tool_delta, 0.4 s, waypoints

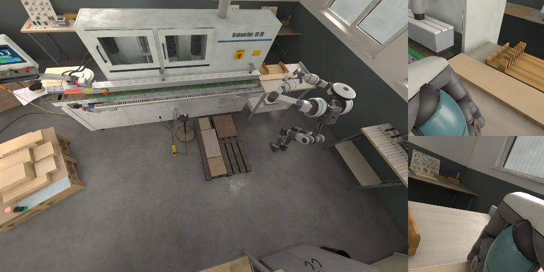R 1678 1478 2015, 2 86 51, 44 -47 77, 0, tips 29 54 100, 26 60 154, 8 55 93. L 1352 1354 1663, 29 81 52, 89 -4 -44, 0, tips 29 -54 100, 26 -60 154, 9 -55 93. Base. Camera 2396, 8 89 45, 100 -9 0

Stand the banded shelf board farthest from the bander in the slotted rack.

R455453464501500500500i500501500 L505523519502504502500t500500500i500501500
